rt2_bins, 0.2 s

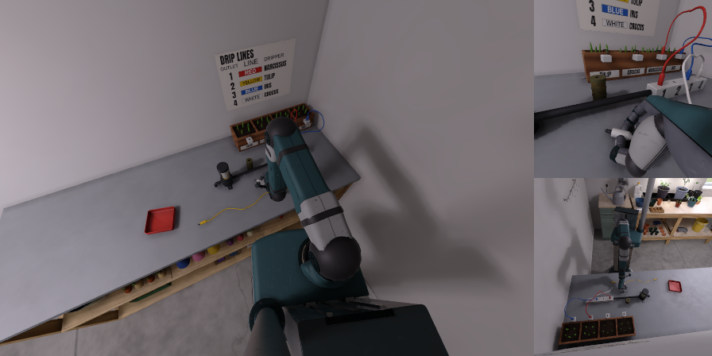R 529 156 857, 26 56 -79, 91 -42 0, 2, tips 18 34 106, 18 58 108, 6 44 65. Base. Camera 8 166 1742, 52 -5 -85, -10 -99 0

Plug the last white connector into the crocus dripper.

0 129 128 128 132 126 125 255 128 129 128 128 127 128 128 128 127 128 128 128
